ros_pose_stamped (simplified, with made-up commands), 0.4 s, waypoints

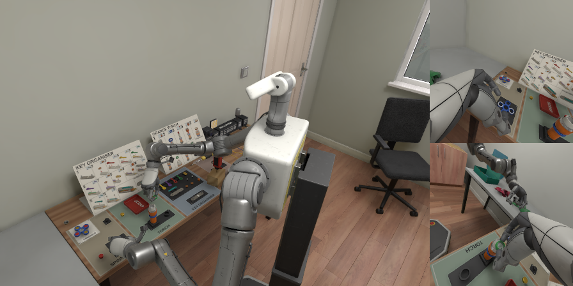R 564 32 156, -13 2 -99, -19 98 4, 10, tips 17 32 122, 18 69 123, 7 48 70, -11 45 62. L 527 284 151, 32 -69 -65, -91 -42 0, 24, tips 15 -23 122, 17 -79 124, 7 -47 80, -11 -43 71. Base. Camera -114 878 1152, 34 -77 -53, -90 -43 5
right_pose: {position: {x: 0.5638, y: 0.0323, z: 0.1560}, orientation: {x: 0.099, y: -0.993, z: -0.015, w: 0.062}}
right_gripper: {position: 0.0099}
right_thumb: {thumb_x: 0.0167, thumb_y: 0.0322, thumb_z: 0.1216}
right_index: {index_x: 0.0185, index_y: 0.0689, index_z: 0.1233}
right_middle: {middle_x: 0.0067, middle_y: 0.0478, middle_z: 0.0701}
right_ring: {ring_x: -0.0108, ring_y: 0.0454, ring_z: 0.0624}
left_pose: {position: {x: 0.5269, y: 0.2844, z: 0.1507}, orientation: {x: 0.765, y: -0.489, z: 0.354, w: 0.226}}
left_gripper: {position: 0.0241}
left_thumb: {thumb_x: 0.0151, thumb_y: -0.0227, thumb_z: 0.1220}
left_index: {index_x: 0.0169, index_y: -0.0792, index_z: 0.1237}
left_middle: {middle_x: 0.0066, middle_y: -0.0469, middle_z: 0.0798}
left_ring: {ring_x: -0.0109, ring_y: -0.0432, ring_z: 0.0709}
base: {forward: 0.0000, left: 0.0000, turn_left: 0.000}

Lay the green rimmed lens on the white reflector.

right_pose: {position: {x: 0.5613, y: 0.0636, z: 0.1445}, orientation: {x: 0.110, y: -0.994, z: -0.022, w: 0.001}}
right_gripper: {position: 0.0000}
right_thumb: {thumb_x: 0.0167, thumb_y: 0.0362, thumb_z: 0.1206}
right_index: {index_x: 0.0182, index_y: 0.0656, index_z: 0.1218}
right_ring: {ring_x: -0.0107, ring_y: 0.0446, ring_z: 0.0631}
left_pose: {position: {x: 0.5269, y: 0.2840, z: 0.1509}, orientation: {x: 0.765, y: -0.489, z: 0.353, w: 0.225}}
left_thumb: {thumb_x: 0.0150, thumb_y: -0.0220, thumb_z: 0.1220}
left_index: {index_x: 0.0168, index_y: -0.0794, index_z: 0.1237}
left_middle: {middle_x: 0.0066, middle_y: -0.0474, middle_z: 0.0794}
left_ring: {ring_x: -0.0109, ring_y: -0.0436, ring_z: 0.0701}
base: {forward: 0.0000, left: 0.0001, turn_left: 0.000}
